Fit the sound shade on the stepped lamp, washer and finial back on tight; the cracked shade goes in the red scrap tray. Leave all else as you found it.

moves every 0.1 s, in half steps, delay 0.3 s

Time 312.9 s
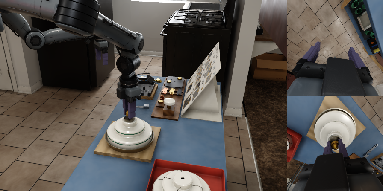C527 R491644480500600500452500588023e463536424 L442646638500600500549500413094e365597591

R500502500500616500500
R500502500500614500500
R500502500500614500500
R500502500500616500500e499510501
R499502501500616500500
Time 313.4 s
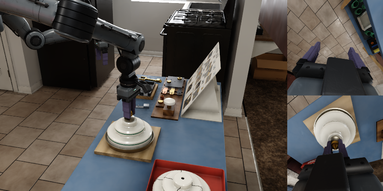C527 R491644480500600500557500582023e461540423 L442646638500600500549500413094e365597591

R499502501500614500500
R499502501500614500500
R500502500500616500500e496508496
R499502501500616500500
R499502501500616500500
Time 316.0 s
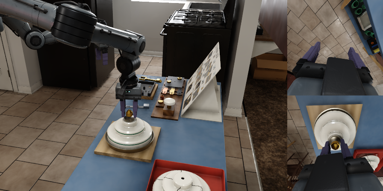C527 R491644481500600500600500505035e460543422 L442646638500600500549500413094e365597591

R500500500500386500500
R500500500500386500500e505486506
R500500500500384500500
R500500500500384500500
R499500501500384500500
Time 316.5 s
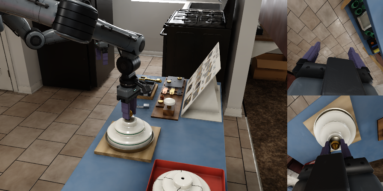C527 R491644481500600500541500591035e461540423 L442646638500600500549500413094e365597591

R499500501500386500500e504484504
R500500500500386500500
R501498499500386500500
R500500500501386501500e507482510
R500500500501384501500
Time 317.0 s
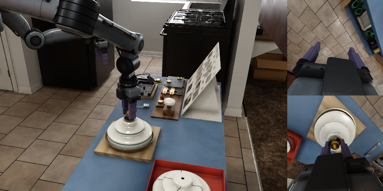C527 R491644481500600500436500577035e463536425 L442646638500600500549500413094e365597591

R501498499500384500500
R500500500500394500465
R500500500500436500500
R500500500500478500500
hold
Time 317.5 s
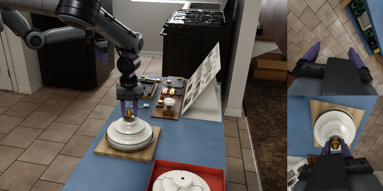C527 R491644480500600500403500477035e464532427 L442646638500600500549500413094e365597591

hold
hold
R500500500500508500500
R500500500500548500500
R500500500500592500500
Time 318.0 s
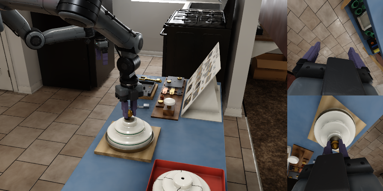C527 R491644481500600500413500450024e464531427 L442646638500600500549500413094e365597591

R500500500500612500500e496510493
R500500500500616500500
R500500500500616500500
R500500500500614500500
R499500501500614500500
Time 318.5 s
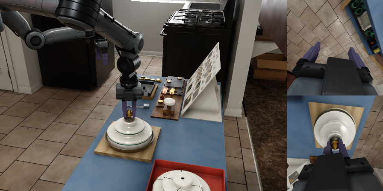C527 R491644481500600500400500507024e464533426 L442646638500600500549500413094e365597591

R499502501500616500500e497510497
R499502501500616500500
R499502501499614501500
R499502501499614501500
R499502501500614500500
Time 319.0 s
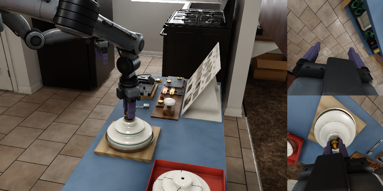C527 R491644481500600500462500592024e462537424 L443646638500600500549500413094e365597591

R499502501500616500500e497510497
R499502501500616500500
R499502501500614500500
R499502501500614500500
R499502501500616500500e499510501
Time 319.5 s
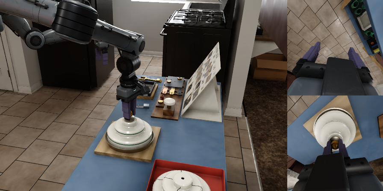C527 R491644480500600500565500576024e461541423 L442646638500600500549500413094e365597591

R499502501500616500500
R499502501500614500500
R499502501500614500500
R499502501500616500500
R499502501500616500500e499508501
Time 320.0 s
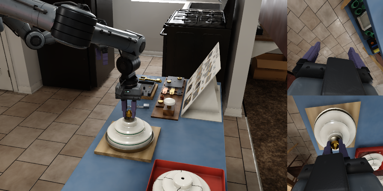C527 R491644480500600500597500475024e460544422 L443646638500600500549500413094e365597591

R499502501500614500500
R500502500500606500511
R500502500500566500500
R500502500500522500500
hold
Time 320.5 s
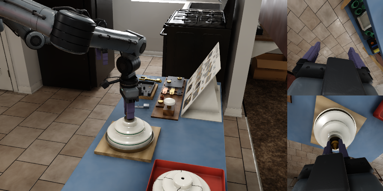C527 R491644480500600500522500402024e459547421 L443646638500600500549500413094e365597591

hold
hold
R500500500500500500500
hold
hold
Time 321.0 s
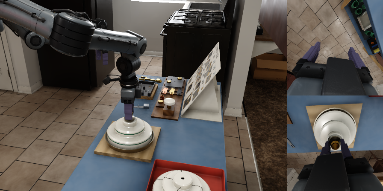C527 R491644481500600500492500400035e459548421 L442646638500600500549500413094e365597591

R500500500500450500500
R500500500500402500500e504488502
R500498500500386500500
R500498500500386500500
R500500500500386500500e505486503
R500500500500384500500
R501500501500384500500
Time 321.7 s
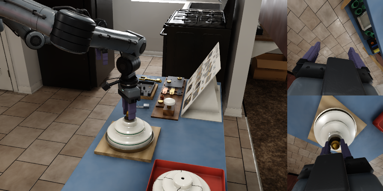C527 R491644481500600500558500419035e459547421 L442646638500600500549500413094e365597591

R500500500500386500500
R500500500500386500500e504484502
R501500499500386500500
R500500500500386500500
R500500500500384500500
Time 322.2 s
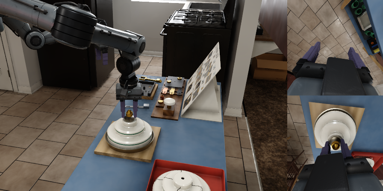C527 R491644481500600500599500516035e460544422 L442646638500600500549500413094e365597591

R500498500500384500500
R500500500500386500500e505484506
R500500500500386500500
R500500500500386500500
R499500501500384500500
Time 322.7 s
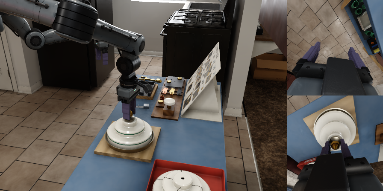C527 R491644480500600500530500595035e461540423 L442646638500600500549500413094e365597591

R499500501500384500500e504484504
R500500500500386500500
R501500499500386500500
R500500500501384501500e507482510
R500498500501384501500
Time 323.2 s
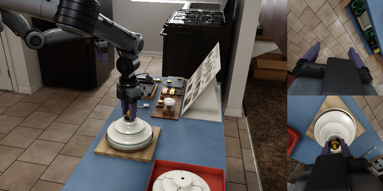C527 R491644481500600500428500570035e463536425 L442646638500600500549500413094e365597591

R500498500500386500500
R500500500500394500465
R500500500500434500500
R500500500500478500500
hold
